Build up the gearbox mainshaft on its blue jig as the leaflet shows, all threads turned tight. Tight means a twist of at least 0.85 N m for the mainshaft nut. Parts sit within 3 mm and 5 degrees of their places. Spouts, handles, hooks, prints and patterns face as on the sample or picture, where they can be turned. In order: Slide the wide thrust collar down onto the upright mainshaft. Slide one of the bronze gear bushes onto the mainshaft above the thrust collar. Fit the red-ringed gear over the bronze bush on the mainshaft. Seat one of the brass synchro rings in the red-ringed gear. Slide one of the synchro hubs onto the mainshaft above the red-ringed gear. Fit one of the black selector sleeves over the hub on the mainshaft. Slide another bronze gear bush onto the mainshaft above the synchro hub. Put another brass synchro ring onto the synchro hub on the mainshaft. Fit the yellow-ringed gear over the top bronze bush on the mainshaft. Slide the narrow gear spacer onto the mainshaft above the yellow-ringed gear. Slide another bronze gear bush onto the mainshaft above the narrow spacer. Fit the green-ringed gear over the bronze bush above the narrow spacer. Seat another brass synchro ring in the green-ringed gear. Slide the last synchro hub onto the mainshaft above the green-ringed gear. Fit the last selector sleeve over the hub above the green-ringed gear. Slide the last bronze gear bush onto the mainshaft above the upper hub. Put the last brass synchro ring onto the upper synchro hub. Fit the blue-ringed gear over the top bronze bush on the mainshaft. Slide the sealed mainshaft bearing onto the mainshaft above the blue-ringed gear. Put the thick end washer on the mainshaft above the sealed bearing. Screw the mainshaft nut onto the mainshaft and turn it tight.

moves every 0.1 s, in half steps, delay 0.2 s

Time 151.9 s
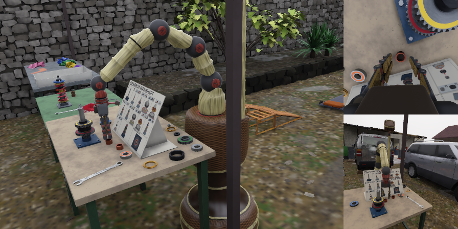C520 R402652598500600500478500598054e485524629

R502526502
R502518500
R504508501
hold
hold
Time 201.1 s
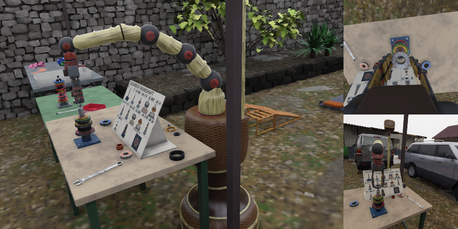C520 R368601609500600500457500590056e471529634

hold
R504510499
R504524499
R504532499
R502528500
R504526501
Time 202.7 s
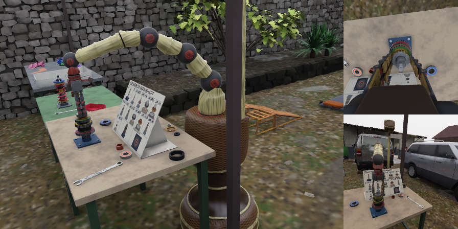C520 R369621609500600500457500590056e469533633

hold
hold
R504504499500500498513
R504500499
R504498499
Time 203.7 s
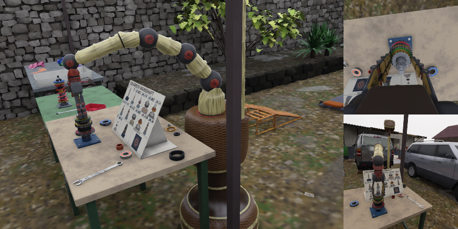C520 R369622608500600500457500590069e469533633

R502496500
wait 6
R504494501
hold
hold
hold
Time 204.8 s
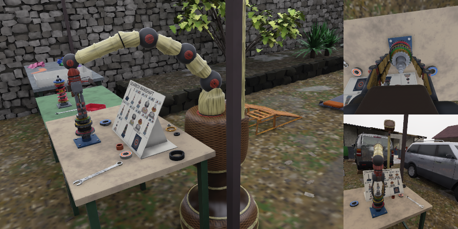C520 R369622609500600500457500590069e469533633

hold
R502480500
R502458498
R505426497
R512408490500500500523
R532410472
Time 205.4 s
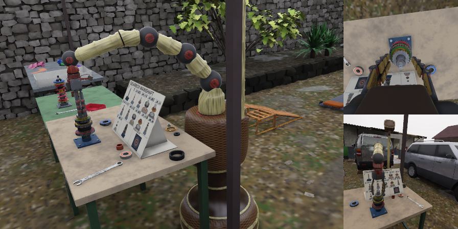C520 R369616609500600500457500590069e470532633

R555432452
R575472436500500500500
R582504430
R585526426
R583528428
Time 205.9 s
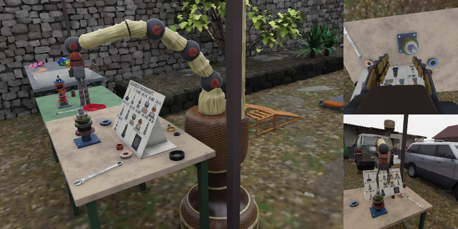C520 R380602599500600500457500590077e479523631

R580530429
R582530432
R582530430
R582530430
R582530432
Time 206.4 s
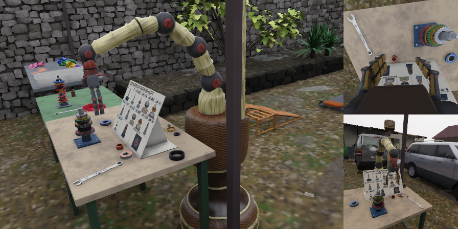C520 R401610580500600500457500590092e492516625

R582530432
R580530431498502500500
R580530431
R580530433
R582530433
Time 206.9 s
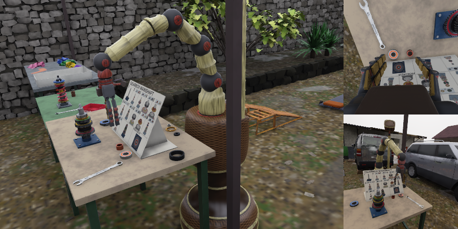C520 R422619562499600500458500591092e502513619

R580530431
R582530432
R580530431
R580530431
R580530431
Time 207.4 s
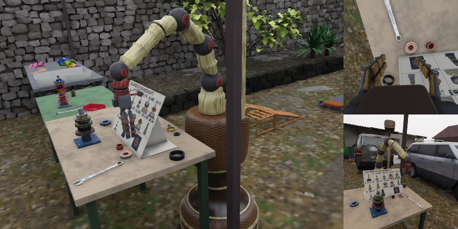C520 R441627546499600500458500591092e510513612

R583532436
R587532445
R593534458
R595536487
R596538520
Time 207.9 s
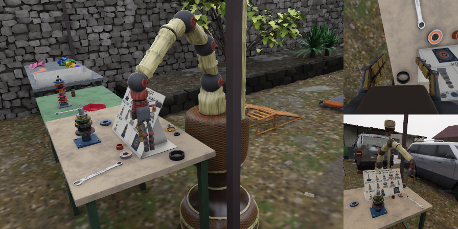C520 R464636528500600500458500591092e516515603

R589536552
R582530568500502500500
R574528575
R567526569
R552520556
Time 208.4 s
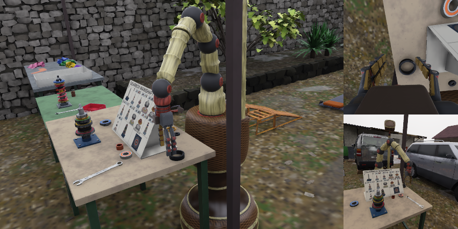C520 R487646536499600500458500591092e526512607

R533512538
R516506520500500498500
hold
hold
hold
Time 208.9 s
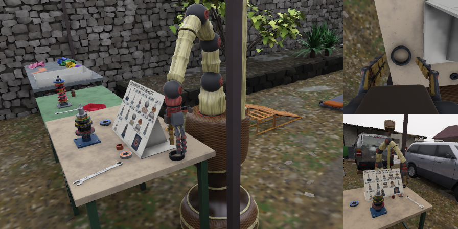C520 R496651546500600500458500591092e531509613

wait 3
R499496504
hold
R499496504
hold
hold
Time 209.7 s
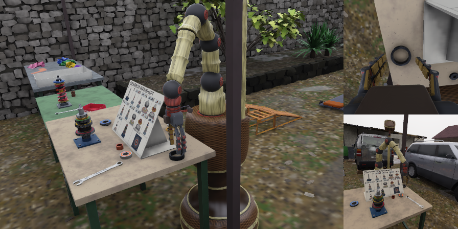C520 R496651547500600500458500591092e531509613

R500510502
R500522502
R499534504
R500536502500500500490
R502530502
R502520502
